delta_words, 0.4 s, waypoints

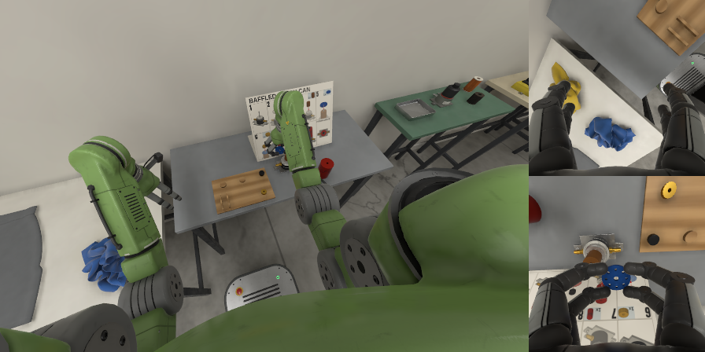R 66 602 512, -4 99 12, -96 0 -28, 19, tips 19 -18 130, 18 17 130, -18 16 130, -18 -17 130. L -359 540 289, -10 97 24, 81 22 -54, 126, tips 18 74 147, 18 -74 147, -18 -74 147, -18 74 147. Base. Head -17 57. Camera 736, 0 84 54, 100 0 0

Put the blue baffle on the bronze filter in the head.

R right 44 down 24 away 17 tipnear 6 tipright 2 close 15t500501499i500497499m500497498r500503499 L right 0 B500500500
